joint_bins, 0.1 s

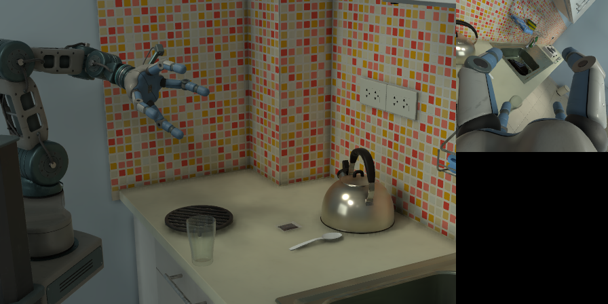R joints -35 57 -19 128 82 12 117, 245 -278 1252, -31 -92 -24, -93 35 -14, 149, tips 0 -84 158, 84 0 158, 0 84 158, -84 0 158. Torso joints 582. Camera -1181 -941 1589, 90 34 -28, 35 -94 -3

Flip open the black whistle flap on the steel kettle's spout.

128 132 131 123 121 128 122 212 128 132 128 124 128 128 128 124 128 132 128 128 128
